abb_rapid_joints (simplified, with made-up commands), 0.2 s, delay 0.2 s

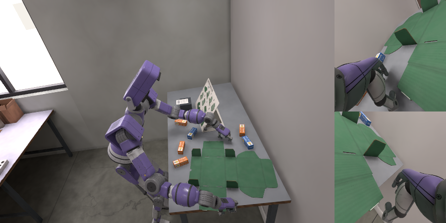R joints 52 30 -6 61 52 -54 -48, 609 -369 12, 15 -10 -98, 88 47 9, 30, tips 16 16 107, 16 77 107, 6 43 74, -10 40 66. L joints 51 27 -28 77 36 -51 -13, 610 207 11, 15 10 -98, -88 47 -9, 30, tips 16 -16 107, 16 -78 108, 6 -44 74, -10 -40 66. Torso joints 467. Base. Camera 591 -1043 1226, -24 78 -58, 97 18 -17
T_ROB_R: MoveAbsJ [51.6,30.3,-5.6,60.7,51.5,-54.3,-47.8], v10, fine, tool0;
T_ROB_R: g_MoveTo 29.8;
T_ROB_R: Set_thumb [15.8,15.6,107.0];
T_ROB_R: Set_index [16.2,77.4,107.4];
T_ROB_R: Set_middle [6.3,43.4,73.9];
T_ROB_R: Set_ring [-10.0,40.3,66.2];
T_ROB_L: MoveAbsJ [51.3,27.2,-28.1,76.8,35.7,-50.9,-13.3], v10, fine, tool0;
T_ROB_L: g_MoveTo 30.1;
T_ROB_L: Set_thumb [16.3,-15.5,107.0];
T_ROB_L: Set_index [15.9,-77.7,107.9];
T_ROB_L: Set_middle [6.1,-43.7,74.4];
T_ROB_L: Set_ring [-10.0,-40.2,66.2];
Set_torso [467.0];
Set_base [0.0,0.0,0.0];

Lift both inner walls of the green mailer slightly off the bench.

T_ROB_R: MoveAbsJ [51.9,29.4,-6.1,58.0,51.4,-52.1,-49.7], v60, fine, tool0;
T_ROB_R: g_MoveTo 30.1;
T_ROB_R: Set_thumb [15.9,15.6,106.9];
T_ROB_R: Set_index [16.2,77.5,107.4];
T_ROB_R: Set_middle [6.3,43.4,73.3];
T_ROB_R: Set_ring [-10.0,40.3,65.4];
T_ROB_L: MoveAbsJ [51.2,26.4,-28.5,74.8,35.1,-49.0,-14.0], v50, fine, tool0;
T_ROB_L: g_MoveTo 30.5;
T_ROB_L: Set_thumb [16.4,-15.6,107.0];
T_ROB_L: Set_index [15.5,-77.7,107.8];
T_ROB_L: Set_middle [5.8,-43.5,74.2];
T_ROB_L: Set_ring [-10.0,-40.2,66.3];
Set_base [0.0,-0.2,0.0];
